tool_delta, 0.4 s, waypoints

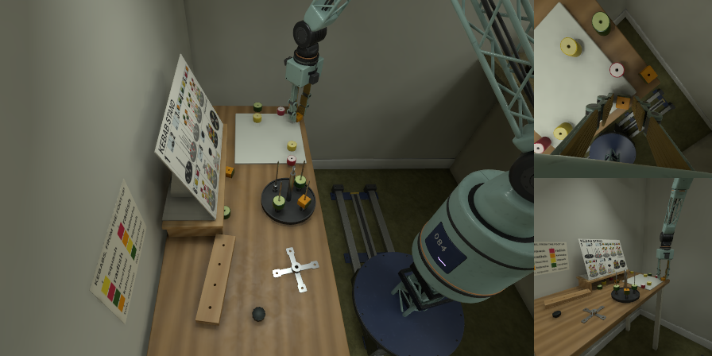R 169 827 1051, 0 100 0, 72 0 70, 48. Base. Camera 874, 4 77 64, 100 -5 0

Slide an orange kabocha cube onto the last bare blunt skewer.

R499500500500500500452 B500500500
